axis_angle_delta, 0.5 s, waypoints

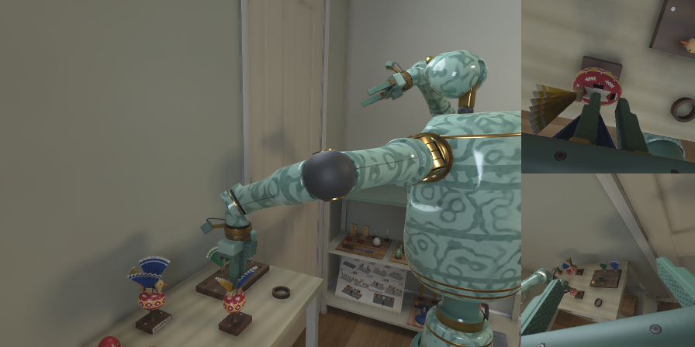R 420 -91 570, 52 75 -41, 67 -66 -34, 110. L 316 569 124, 3 0 -100, 36 -93 1, 19. Base. Camera -371 1037 585, 76 -61 -22, -62 -78 -1

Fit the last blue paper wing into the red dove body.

right position: 0.1 0.2 0.0; rotation: -0.91 0.40 0.07 0.1
left position: 3.4 -2.8 1.3; rotation: -0.04 0.01 1.00 19.8; gripper: 1.9
base: 0.0 0.0 0.0
